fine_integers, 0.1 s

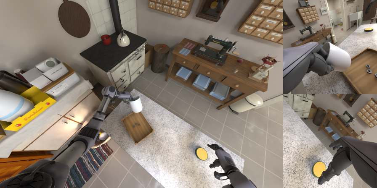R 329 -409 192, 0 0 -100, 100 0 0, 96, tips 15 -12 123, 26 105 124, 5 106 125, -16 106 122, -40 102 103. L 524 232 141, -15 -35 -92, -66 73 -17, 0, tips 14 -38 124, 21 -51 126, 5 -54 125, -12 -43 55, -28 -40 51. Base. Head 19 60. Camera 223 22 908, 47 16 -87, 32 -95 0
32883,-40950,19249,22211,22213,6,9600,1502,-1205,12306,2592,10542,12444,500,10633,12532,-1610,10618,12174,-3972,10202,10319,52435,23237,14129,9814,-26711,4134,21,1393,-3760,12385,2076,-5141,12592,500,-5420,12550,-1179,-4297,5545,-2768,-3985,5088,0,0,0,3305,10456

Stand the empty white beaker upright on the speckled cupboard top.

32866,-40961,19252,22214,22217,0,9600,1499,-1201,12307,2591,10539,12445,500,10631,12533,-1610,10615,12175,-3972,10200,10320,55039,24744,14230,9613,-28471,3652,0,1755,-6600,11019,1879,-3375,11803,500,-4640,12183,-1160,-4224,5617,-2738,-3955,5129,15,11,1,3278,10467
